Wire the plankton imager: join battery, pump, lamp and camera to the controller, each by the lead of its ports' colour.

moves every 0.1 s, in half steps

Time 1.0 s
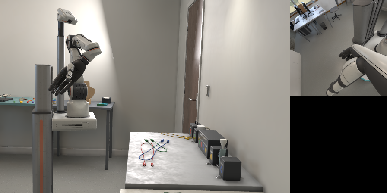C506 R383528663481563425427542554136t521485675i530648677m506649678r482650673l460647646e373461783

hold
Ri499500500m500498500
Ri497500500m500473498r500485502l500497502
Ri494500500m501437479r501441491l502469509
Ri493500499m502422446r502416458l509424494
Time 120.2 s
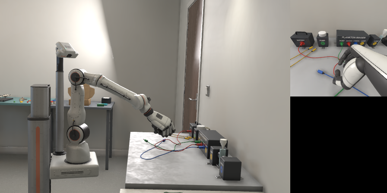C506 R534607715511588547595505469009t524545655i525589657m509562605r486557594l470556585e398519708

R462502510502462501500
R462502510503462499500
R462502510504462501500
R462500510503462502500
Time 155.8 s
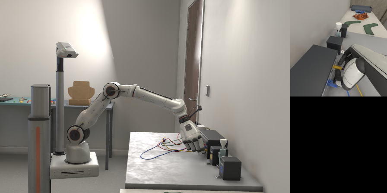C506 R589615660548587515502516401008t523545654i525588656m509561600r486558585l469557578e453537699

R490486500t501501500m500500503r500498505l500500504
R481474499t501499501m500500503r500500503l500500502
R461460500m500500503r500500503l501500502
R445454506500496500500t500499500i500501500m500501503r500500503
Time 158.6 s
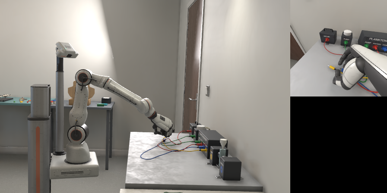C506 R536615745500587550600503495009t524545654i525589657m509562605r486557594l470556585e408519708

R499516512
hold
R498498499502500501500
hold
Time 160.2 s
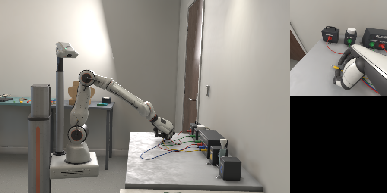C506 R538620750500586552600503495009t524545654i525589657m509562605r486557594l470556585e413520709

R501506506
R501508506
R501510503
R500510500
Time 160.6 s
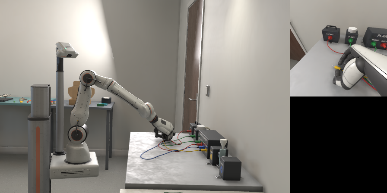C506 R538622752500586551600503495009t524545654i525589657m509562605r486557594l470556585e414520709

R498508499
R497512501
R497498501
Rr499500502
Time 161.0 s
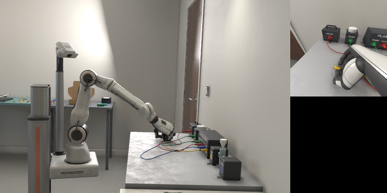C506 R538622751500586550600503495009t524545654i525589657m509562605r486557593l470556585e414520709

hold
hold
hold
hold
R498500499501506498500t500505500i500495500
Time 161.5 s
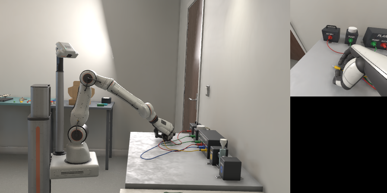C506 R538622752500586551600503495009t524545654i525589657m509562605r485557594l470556585e414520709

R498502499499508497500
R497502501499508497500i500494499
R497502501501510496500t500502500i501494499
R496504499501510496500t500502500i501495500
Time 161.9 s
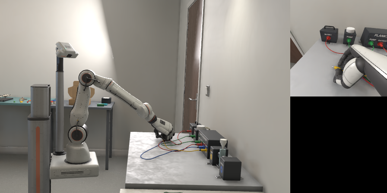C506 R539622751506586551599500489001t524550654i525583656m509562605r485557594l470556585e412520709

R496504499501510496500t500502500i501495500
Rt500503500i500495500
Rt500504500i500495500
Rt500501499i500498499
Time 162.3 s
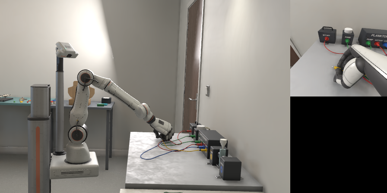C506 R539622751509586550599498484000t524551655i526579658m509562605r485557594l470556585e410520709

Rt501507497i501493496m500500497r500501497l500500497
Rt501511495i502489494m500499495r501500496l501500496
Rt501513495i502488494r500500496
Rt502513494m500500495r500500496l501501496
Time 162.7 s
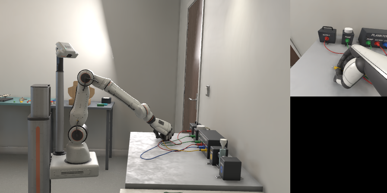C506 R538622751509586550599498485000t524551656i526577657m509561601r486557590l470556582e410520709

R499498502m500500495r500500496
R497486501502504501500r500501496l501501497
R495472497502508501500t502511494i502490495m500500496r500501496l500501497
R496454485500514500500t502510495i502491496m500500496r500501496l500501497
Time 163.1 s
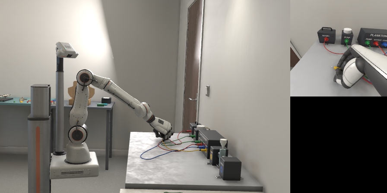C506 R538620751510586550598499481000t524551656i526577657m510561596r486558585l470557578e408519709

R498444472499518502500t502512494i502490494m500500496r500501496l500501497
R502444448499526502500t501513494i502489494m500500496r500501496l500501497
R507452422499532502500m500501497l500501497
R509458412498536503500r499502498
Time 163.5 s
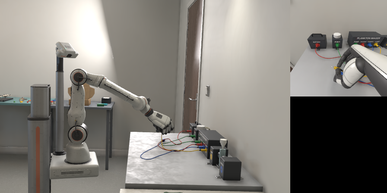C506 R539609741519586548593500464000t524551656i526577657m510562591r486559581l469559574e399519708

R513458407498536503500m500502498
R514460405498536503500
R512462404498536503500
R513464403498538503500
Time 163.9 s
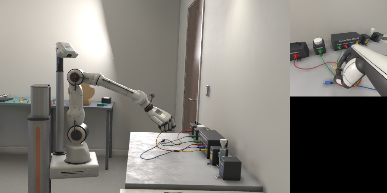C506 R542600721529586542580502440000t524551656i526577657m510564589r486560580l469559573e395519708

R515468401498538503500
R517474400498536503500
R520480400498536503500
R522488401498534503500
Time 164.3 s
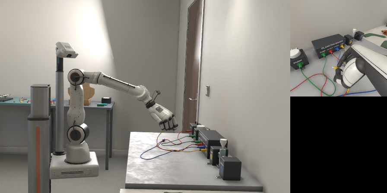C506 R546595699537587534561504421000t524551656i526577657m510564589r486560580l469559573e398519708

R525496400499532502500
R525504400499532502500
R526510399499530502500
R528516403499528502500
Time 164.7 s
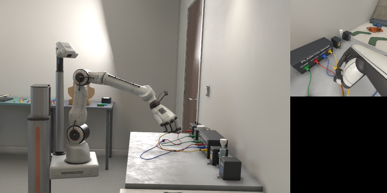C506 R551595678542587525542506410000t524551656i526577657m510564589r486560580l469559573e407519707

R531522402499528502500
R532526403497526501500
R531528405497526501500
R532528408499526502500
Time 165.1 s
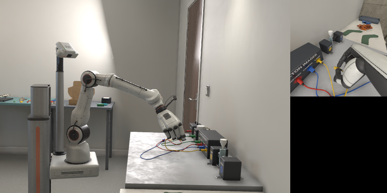C506 R558600656545588517524507403000t524551656i526577657m510564589r486560580l469559573e420522702

R533530409500524500500
R535532413498524499500
R539534415497524501500
R542534432499520502500
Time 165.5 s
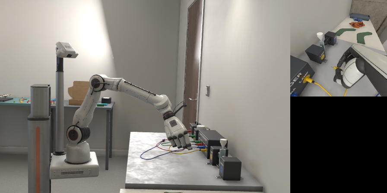C506 R566607637546588510507508401000t524551656i526577657m510564589r486560580l469559573e435527696

R544534446500516500500
R541530465498510499500
R533522484
R519512496
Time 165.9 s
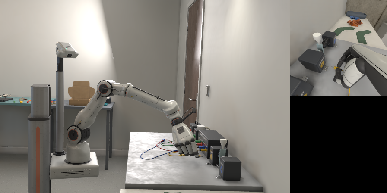C506 R575614629546588507500508400000t524551656i526577657m510564589r486560580l469559573e446534691

R506504502t502513494r500501499
Rt502510495i502492496
Rt501507496i501495497
hold
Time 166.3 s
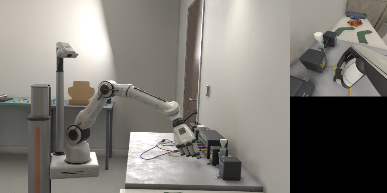C506 R576615629547588506499507400000t524551656i527577657m510564589r486561579l469559572e447535691

R490496490498500499500
R477496477497498498500i501494497
R461500458494496498500
R448510445494496498500
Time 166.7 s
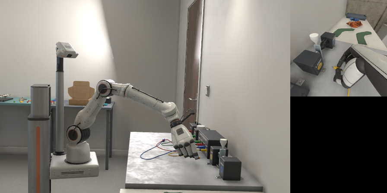C506 R572615624547588505501505400000t524551656i526578658m510564589r486561579l469559572e444533690

R451522452494496498500t501508496i501493496
R467534470t501509496i501492496
R483534486t502510495i502490495
R493524495498500499500t501511495i502489494
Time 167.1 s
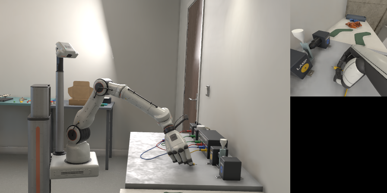C506 R565621616548588504503502400000t524551656i526578658m510564589r486561579l469559572e441532688

R497510501t501512495
Rt501509496i502492495
R499500502t501507497i501494497
hold
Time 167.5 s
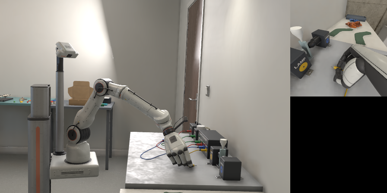C506 R565623616548587503503502400000t524551656i526577657m510564589r486561579l469559572e441532688

hold
Rt501508496i502493496
Rt501509496i502492495
hold
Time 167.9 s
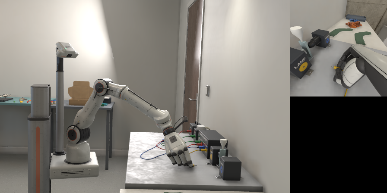C506 R565623616548587503503502400000t525551655i527577657m510564589r486561579l469559572e441532688

Rt500504498i500496498
Rt500499500i499500500
Ri499501500
Rt500498500i500502500
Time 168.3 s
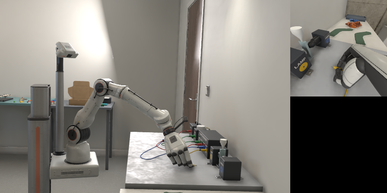C506 R565623616548587503503502400000t525551655i526577657m510564589r486561579l469559572e441532688

Rt500497500i500503500
Rt500495500i500505500
Rt500491500i499512500m500498507r500500504l501497504
Rt499492499i498511499m499499508r500498505l501497508
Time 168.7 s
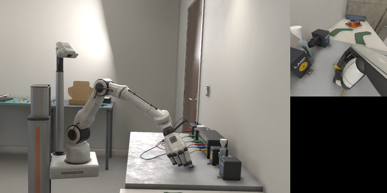C506 R565623616548588503503502400007t525545655i526584657m510563590r486561580l469558573e441532688

Rt500496499m499499508r500497510l500498505
Rm499500509r500499506l500499503
Rt500501500m500500508r500500505l501500502
Rm500500503r500500503
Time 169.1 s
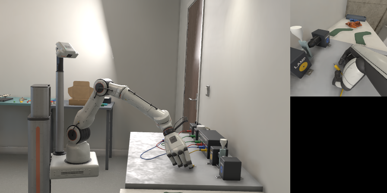C506 R565623616548587503503502400014t524541654i524592656m509562602r486558589l469556579e441532688

R499490502i500499500m500500503r500500503l501500502
R497482501r500500503l500500502
R491474503r500499502l500500503
R480472508
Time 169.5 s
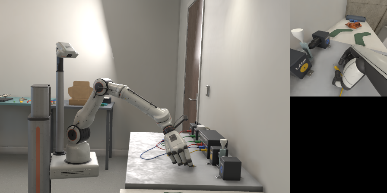C506 R564620616548587503503502400013t524542655i524592657m509561605r486558593l469556582e440531689

R473476511r500499501l501500502
R472484510
R481492506
hold
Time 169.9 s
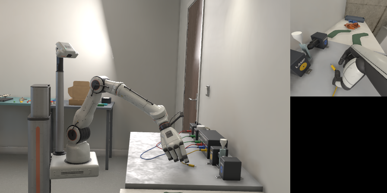C506 R559616618549587503503501400013t524542655i524592657m509561605r486557594l470556584e435528691

hold
hold
R497498501t500501500i500499500
R499500502500506500500
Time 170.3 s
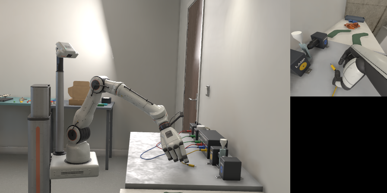C506 R559617618548587503503502400013t524542655i524591657m509561605r486557594l470556584e435528691

R504500501501514498500t501504499i501496499m500500499r500500498l500500499
R511502502499520497500t500502500i500497500m500500501r499500500l500500501
R509504501499520497500t500502499i500497499m500501500r500500499l500500499
R508506503499520497500t500498500i500500501m500501501r500500501l500500501
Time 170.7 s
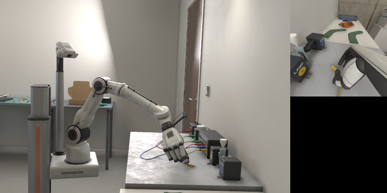C506 R561618617550587496489502401009t525545654i525589656m509562605r486557593l470556584e438530691

R508504503499520497500t500500499i500498499
R508504503499522497500t500504499i501494498m500500498r500500498l501500498
R509502501499520497500t500501501i500499500m500500501r500500501l501500500
R509504501501520498500r500500501
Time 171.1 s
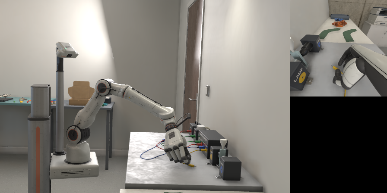C506 R563619617550586488473503404007t525546654i525586656m509562604r486557593l470556584e443532692

R509504501499520497500
R506506502499518497500i500501500
R504506501499512497500
R502508501501506498500
